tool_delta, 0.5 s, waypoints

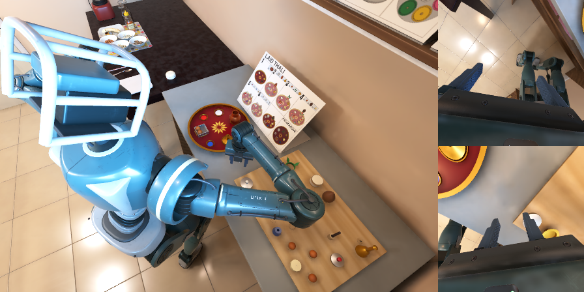R 73 761 439, 0 100 1, 97 0 -25, 48. L -464 610 668, 0 100 0, 85 0 -53, 110. Base. Camera 848, -1 82 57, 100 1 0

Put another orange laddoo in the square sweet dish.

R383660484500499555500 L500500500 B500500500
